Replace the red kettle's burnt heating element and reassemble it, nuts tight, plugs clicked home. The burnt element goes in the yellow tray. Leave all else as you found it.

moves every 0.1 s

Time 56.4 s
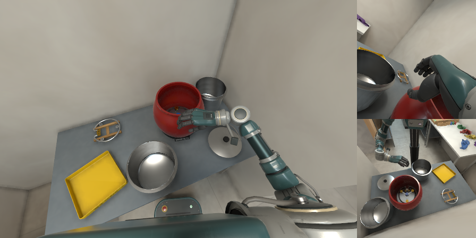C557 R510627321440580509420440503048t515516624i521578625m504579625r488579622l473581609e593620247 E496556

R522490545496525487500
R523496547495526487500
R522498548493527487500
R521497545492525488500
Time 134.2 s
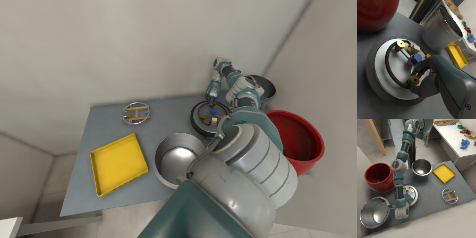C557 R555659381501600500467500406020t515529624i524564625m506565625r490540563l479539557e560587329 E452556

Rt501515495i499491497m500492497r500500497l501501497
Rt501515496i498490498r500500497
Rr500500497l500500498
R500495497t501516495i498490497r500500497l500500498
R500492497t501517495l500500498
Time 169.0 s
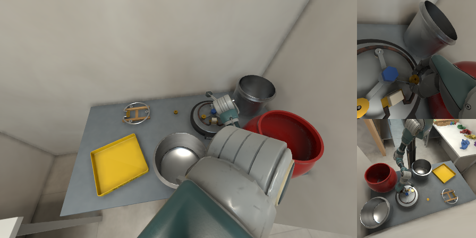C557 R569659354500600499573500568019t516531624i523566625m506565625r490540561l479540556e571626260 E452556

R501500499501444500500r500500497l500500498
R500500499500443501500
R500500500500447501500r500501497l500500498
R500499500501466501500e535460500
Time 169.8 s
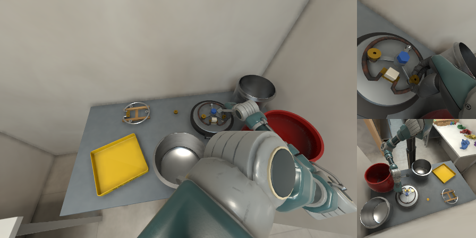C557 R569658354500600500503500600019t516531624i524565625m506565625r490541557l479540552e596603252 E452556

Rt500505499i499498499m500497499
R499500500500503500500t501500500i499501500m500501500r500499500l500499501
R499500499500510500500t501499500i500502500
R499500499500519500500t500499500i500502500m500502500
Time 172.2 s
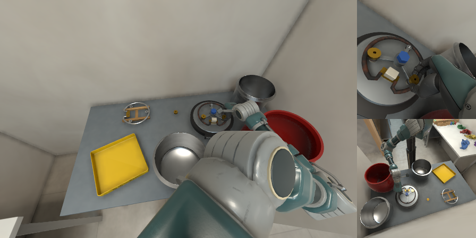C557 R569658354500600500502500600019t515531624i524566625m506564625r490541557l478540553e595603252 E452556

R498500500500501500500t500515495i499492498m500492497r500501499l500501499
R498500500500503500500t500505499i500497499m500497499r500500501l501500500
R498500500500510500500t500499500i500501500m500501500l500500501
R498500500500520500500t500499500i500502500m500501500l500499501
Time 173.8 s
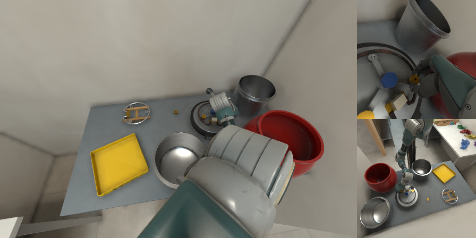C557 R569658354501600500585500553020t516531624i524566625m506566625r490540563l479539557e567629264 E452556

R501500499500445500500t500515495i499492498m500493498r500500497
R501500499500444501500t500517494i499491497m500492497l500500498e554458471
R501500500500443501500t500518494r500500497l500500498
R501500500500447501500l500500498
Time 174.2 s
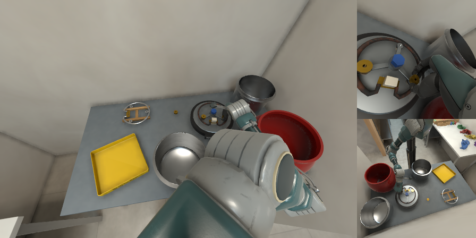C557 R569659355500600499523501597019t516531624i524565625m506566625r491540560l479540554e587613253 E452556

R500499500501466500500r500501497l500501498
hold
hold
Rt499518494r499501498l500501498
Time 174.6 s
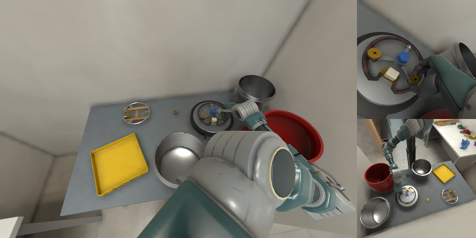C557 R569658354501600500503500600019t516531624i524565625m506566625r491541558l479540552e595604252 E452556

Rt498512497i499494499m500495499
hold
Rt499506498i499497499m500497499
Rt501500500i500500499m500500499r500500501l500499501
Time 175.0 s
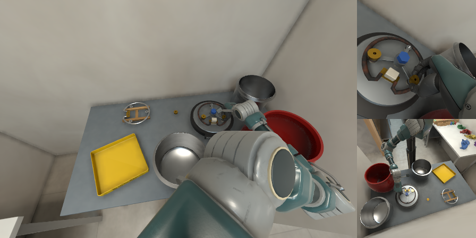C557 R569658354500600500503500600021t516530624i524566625m506566625r490542556l478541551e595604252 E452556

R500500500500506500500t501500500i500501500m500501500
R499500500500514500500t500499500i500502500m500502500
R499500499500527500500t500499499i500502500m500502500
R498500499500541500500t500498500i500503500m500503500e462541508
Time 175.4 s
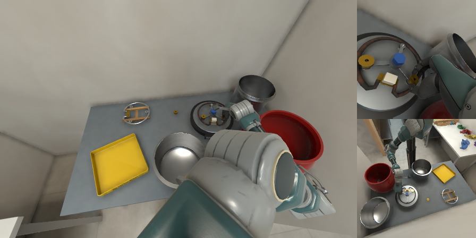C557 R569659354500600500529500596025t516528624i524568625m506568625r490542557l478540552e590610252 E452556

R497500500500552500500t500497500
R497499501500556499500t500498500i500501500
R497499500500557499500t499504500i499497500m500496500r500498509l501499508e449534538
R498499500500557499500t499504500
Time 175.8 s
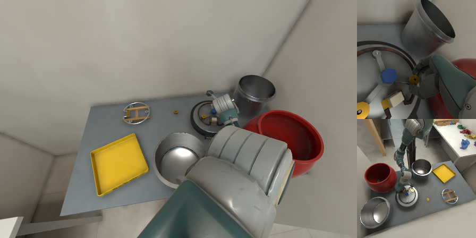C557 R569658354500600501588500548025t516528624i524568625m506568625r490540562l479539556e570627261 E452556

R498499499500544499500i500497500m500496500
R499499500499522499500t500499500i500497500m500496500
R500499499499501500500i500497500m500499500
R500499498499487500500t501504499i499500500m500498499
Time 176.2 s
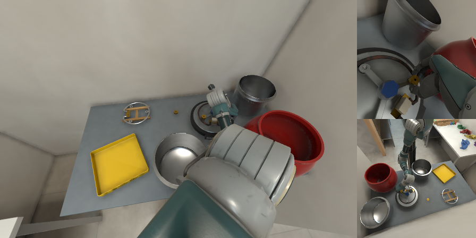C557 R569658354500600500597500525024t515527624i524566625m506566626r490540566l479539560e560631269 E452556

R499500498500473500500t501513497i499497499m500494498r500501498l500500498e526490480
R500500499500458500500t502520494i499492498m500491496r500500497
R501500499500448500500t501519494i499490497m500490496r500500497l501500497
R501500499500444500500t500519494r500500497e552463467
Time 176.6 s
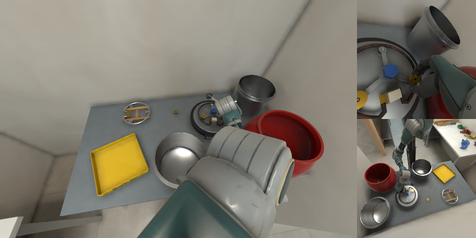C557 R569658354501600499566500575020t516530624i524565625m507565625r490540563l479539557e574624259 E452556

R500500500500443501500r500500497l501501498
R500500500500444501500r500500497l501500498
R500500500501456501500r500500497l500500498e543451496
R500500500501477501500
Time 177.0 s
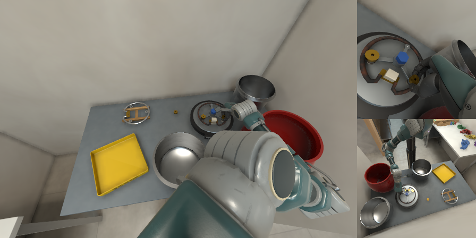C557 R569658354501600500504500600020t516530624i523565625m507565625r490540560l479540554e594605252 E452556

Rr500501497l500500498
hold
Rl500501498
hold
Rt500515496i499494499m499493498r500501499
R499500500500501500500t500505499i500498500m500498500r500501500
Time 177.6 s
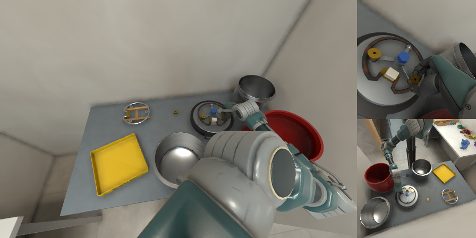C557 R569658354500600500502500600020t516530624i523565625m506565625r490541557l478541552e596603252 E452556

R499500500500503500500t500499500i500501500m500501500r500500501l500499501
R499500500500510499500t500499500r500499501
R499500500500519499500t500499500i500502500m500502500
R498500499500534500500t500498500i500503500m500502500
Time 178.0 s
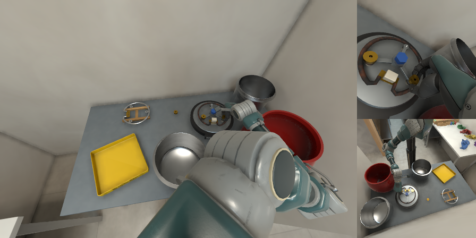C557 R569658354500600500516500599024t516528624i524567625m506567625r490541558l478540553e592608252 E452556

R498500499500547500500t500496500i500504500m500504500
R497499500500555499500t500497500
R497499501500557499500t499503500i500498500m500497500r500500508l501499507e448539534
R498499500500557499500t500505500
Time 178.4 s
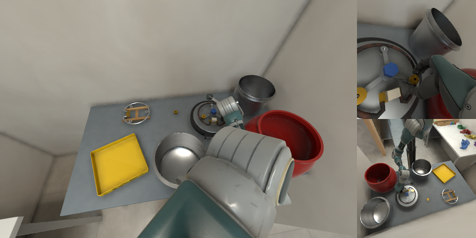C557 R569658354500600500577500564029t515525624i524570625m506569625r490540560l478539554e572625259 E452556

R499499500500553499500t500505500i500496500m500495500
R499499499500533499500t500503500i500496500m499500500
R499499499499511499500t500499500i500496500m500501500
R500500498499492500500t500503499i500499500m500497499
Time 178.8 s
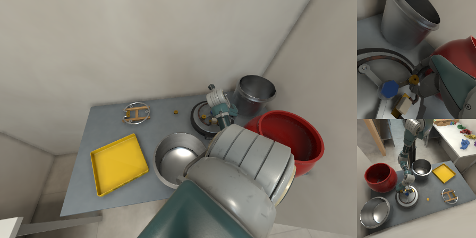C557 R569658354501600500598499521023t515529625i524567625m506567625r490541566l479539560e560631269 E452556

R500500499500480500500t501511497i499496499m500493498r500500498l500501498e520493487
R500500499500465500500t501512497r500500497l501500497
R500500499500452500500t501513496i499494498m500494498l501500497e545476467
R500500499500445500500t501514496i499493498m500494498r500500497l501500497
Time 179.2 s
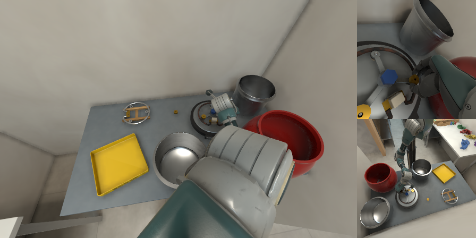C557 R569658354501600499579500561020t516531624i524567625m506565625r491540563l479539557e572626260 E452556

R501500500500444501500t501516495i499492498m500493498r500500497
R500500500500444501500t501518494i499490497m500492497l500500498e554450481
R500500500500448501500t501519493m500491496r499500497l500500498
R500500500501467501500l500500498
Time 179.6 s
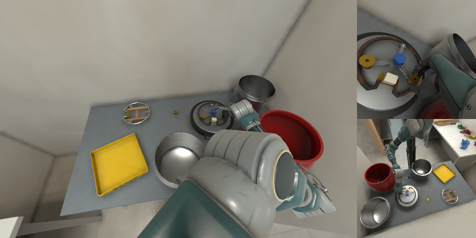C557 R569658355501600499514501599019t516531624i524566625m506564625r490540560l479539554e592607252 E452556

R499499500501487501500m500492497r500501497l500501498
hold
Rt499512496i499494498m500495498r500501498l500501499
Rt500509498i499495499m500496499
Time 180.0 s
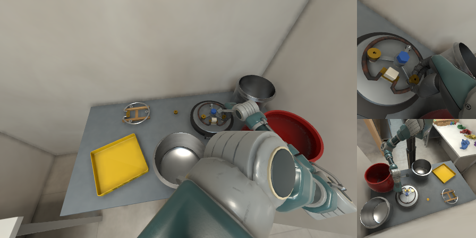C557 R569658354500600500502500600019t515531624i524566625m506564625r490541557l479540552e595603252 E452556

Rt500503500i500498500m500498500r499500500
R499500500500503500500t501500500i500501500m500501500r500500501l500499501
R499500500500510500500t501499500i500501500
R498500500500520499500i500502500m500502500
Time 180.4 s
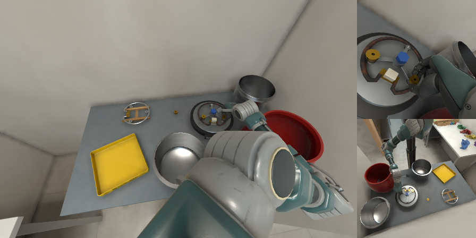C557 R569658354500600500508500600023t515529624i524567625m506566625r490541558l478540553e594605252 E452556

R498500500500534499500t500499500i500503500m500502500
R498500500500547500500t500497500i500504500m500504500e457545514
R497499500500555500500t501496499i500501500
R498499500500557499500t500503500i499497500m500497500r500499508l501500507
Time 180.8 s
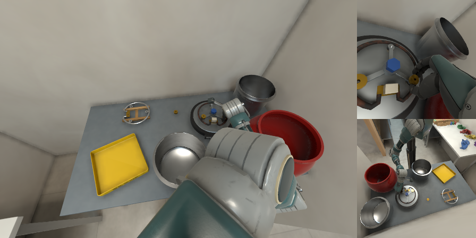C557 R569658355499600500554500584028t515527624i524571625m506569625r490541558l478539553e578621256 E452556

R498499500499557499500i499496500e449530541
R499499500499553499500t499503500i500496500m500496500
R499499500500534499500t500499500i500496500m500500501
R499499499500512499500i500496500
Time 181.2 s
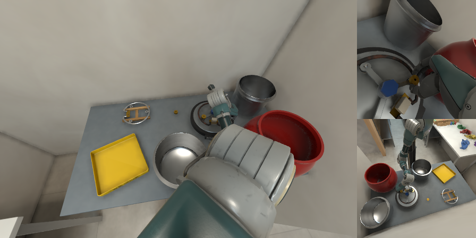C557 R569658355500600500597500525023t515528624i524567625m506566625r490540566l479539560e561631269 E452556

R500500498499493499500t500503500i500499500m500497499
R500500498499480500500t501512497i499496498m500493497r500500498l500500498
R500500498500465500500t502519494i498492497m499490496r500500497l500500497e533486474
R500500499500452500500t501520493i498491497m499490496
